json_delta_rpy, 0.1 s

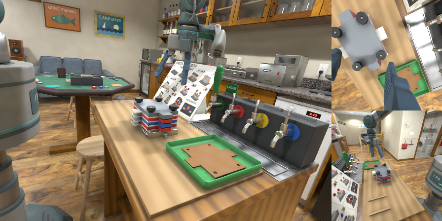R 612 -341 212, 1 0 -100, 70 -72 1, 82. Camera 228 -828 295, 53 79 -30, 84 -53 10

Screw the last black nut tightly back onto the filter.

{"arm": {"position": {"x": 0.2, "y": -1.0, "z": 8.8}, "grip": 1.00}}
